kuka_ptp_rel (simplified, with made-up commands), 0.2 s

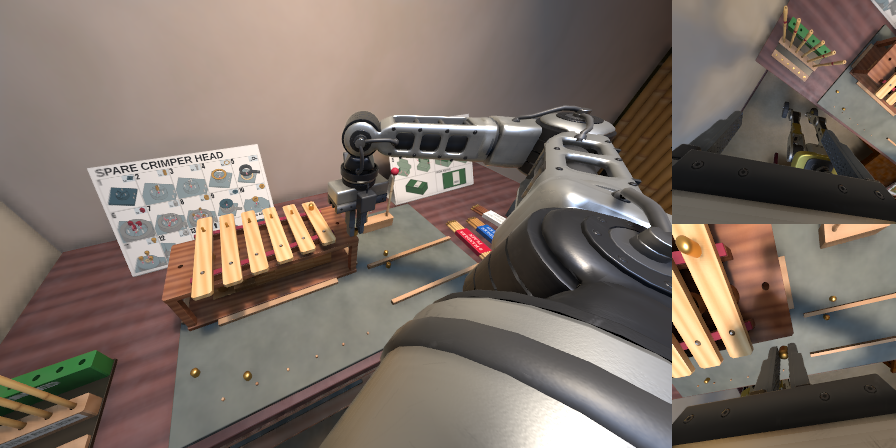R joints 99 86 -99 122 -89 90 58, 334 -364 187, -1 0 -100, -38 -92 0, 13. L joints -14 136 37 95 136 -99 30, 371 291 454, 0 0 -100, 0 -100 0, 110. Torso joints 479. Base. Head -46 40. Camera 99 -61 522, 53 -55 -64, -72 -70 0

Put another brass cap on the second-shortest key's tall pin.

R: PTP_REL {A1 1.35, A2 -9.19, A3 0.15, A4 -7.41, A5 2.13, A6 0.50, A7 1.65}
R: GRIP(0.0)
L: PTP_REL {A1 0.00, A2 0.03, A3 0.02, A4 -0.10, A5 0.03, A6 -0.07, A7 -0.04}
